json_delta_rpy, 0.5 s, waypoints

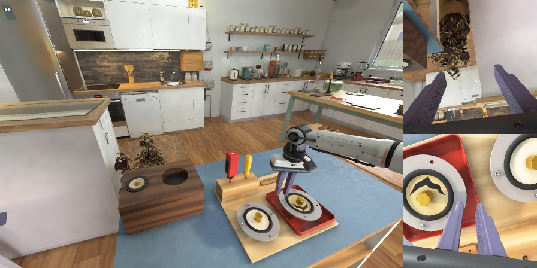R 387 -560 104, -1 1 -100, 59 80 0, 20. L 536 245 307, 74 -20 -64, 26 97 0, 80. Base. Camera 149 -46 598, 77 -45 -45, -50 -87 0

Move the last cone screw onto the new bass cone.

{"right": {"position": {"x": -0.6, "y": -113.1, "z": -2.6}, "rotation": {"roll": -0.4, "pitch": -0.3, "yaw": -3.8}}, "base": {"forward": 0.1, "left": 0.0, "turn_left": 0.0}}
